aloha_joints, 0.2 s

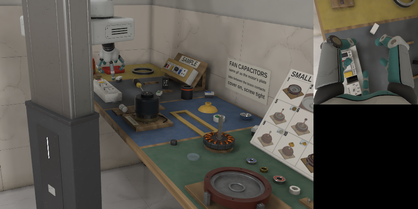R joints -44 51 122 0 -30 131, 442 372 116, 43 41 -81, 14 -91 -39, 98, tips 0 -49 146, 47 -15 146, 30 41 147, -42 58 147, -48 -15 146. Torso joints 860. Base. Camera -742 -1060 544, 69 64 -32, 68 -73 2
[-0.770, 0.894, 2.138, 0.002, -0.525, 2.290, 0.62, 0.000, -0.049, 0.146, 0.047, -0.015, 0.146, 0.030, 0.041, 0.147, -0.042, 0.058, 0.147, -0.048, -0.015, 0.146, 0.860, 0.000, 0.000, 0.000]

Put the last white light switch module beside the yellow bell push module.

[-0.656, 0.897, 2.204, -0.007, -0.626, 2.119, 0.52, 0.000, -0.039, 0.146, 0.036, -0.012, 0.146, 0.022, 0.031, 0.147, -0.037, 0.052, 0.147, -0.036, -0.012, 0.146, 0.860, 0.000, 0.000, 0.000]
